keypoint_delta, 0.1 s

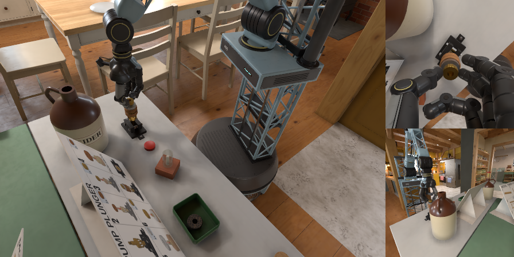R -202 600 721, 0 100 0, 31 0 95, 27, tips 0 -24 177, 30 30 178, 0 26 178, -30 -25 119. Camera 767, 5 72 69, 100 -7 0

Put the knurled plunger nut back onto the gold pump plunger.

R500501500505499515495499487t500501500i500500500m500499500r500500500
